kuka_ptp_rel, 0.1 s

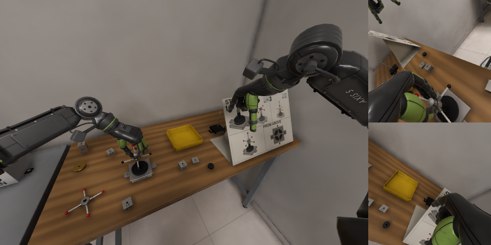R joints 114 72 -71 121 -90 98 -132, 394 -296 1124, 0 0 -100, 100 0 0, 72, tips 15 -12 123, 15 105 124, 6 44 74, -10 41 67, -22 39 59. L joints 92 33 -83 84 120 -75 -53, 483 66 965, 0 0 -100, 20 98 0, 13, tips 15 -33 125, 24 -59 125, 6 -62 125, -10 -40 66, -21 -39 59. Torso joints 353. Base. Camera 108 -25 1340, 80 -22 -56, -27 -96 0

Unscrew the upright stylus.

R: GRIP(71.7)
L: PTP_REL {A1 0.03, A2 0.20, A3 -0.06, A4 0.36, A5 -0.16, A6 0.42, A7 0.74}
L: GRIP(0.0)
L: SET_thumb({thumb_x 0.3, thumb_y -3.5, thumb_z -1.4})
L: SET_index({index_x -0.9, index_y 2.3, index_z -1.7})
L: SET_middle({middle_x -0.5, middle_y 1.9, middle_z -0.6})
L: SET_ring({ring_x 0.0, ring_y 0.0, ring_z -1.5})
L: SET_little({little_x 0.7, little_y 0.5, little_z -2.1})
